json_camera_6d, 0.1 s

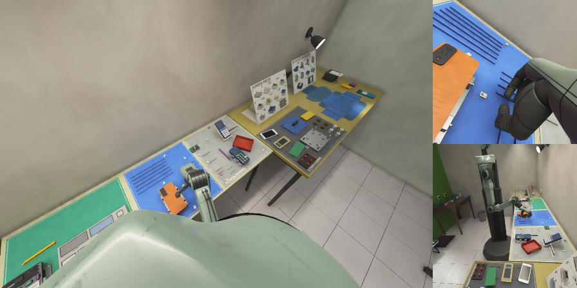R -152 208 817, 1 61 79, -53 -67 52, 5, tips 22 39 129, 24 73 131, 8 53 89, -13 48 80. Base. Head 40 52. Camera 805, 0 -62 -78
{"arm": {"position": [-0.152, 0.208, 0.817], "rotation": [-0.850, 0.421, -0.316, -0.526, -0.671, 0.522], "gripper": 0.005, "thumb": [0.022, 0.039, 0.129], "index": [0.024, 0.073, 0.131], "middle": [0.008, 0.053, 0.089], "ring": [-0.013, 0.048, 0.080]}, "base": [0.000, 0.000, 0.000], "head": [0.701, 0.901]}

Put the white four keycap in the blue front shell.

{"arm": {"position": [-0.173, 0.224, 0.819], "rotation": [-0.850, 0.414, -0.325, -0.526, -0.669, 0.525], "gripper": 0.005, "thumb": [0.023, 0.039, 0.129], "index": [0.024, 0.073, 0.131], "middle": [0.008, 0.053, 0.089], "ring": [-0.013, 0.048, 0.080]}, "base": [0.000, 0.000, 0.000], "head": [0.700, 0.901]}
